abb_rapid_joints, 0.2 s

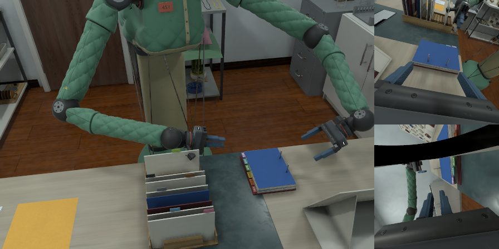R joints 23 40 -51 107 105 -26 20, 674 -14 116, 29 93 -21, 2 -22 -97, 16. L joints 58 44 -71 66 129 -79 82, 857 283 128, -23 -81 -54, -96 27 0, 110. Torso joints 779. Base. Camera 1575 -504 1012, -74 28 -62, 38 92 -3
T_ROB_R: MoveAbsJ [22.9,40.2,-50.7,107.2,104.9,-26.2,20.0], vmax, fine, tool0;
T_ROB_R: g_MoveTo 16.0;
T_ROB_L: MoveAbsJ [57.9,43.5,-70.6,66.1,128.9,-78.8,82.1], vmax, fine, tool0;
T_ROB_L: g_MoveTo 110.0;
Set_torso [779.4];
Set_base [0.0,0.0,0.0];

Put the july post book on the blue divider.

T_ROB_R: MoveAbsJ [26.5,45.4,-50.7,110.9,104.2,-32.3,21.2], vmax, fine, tool0;
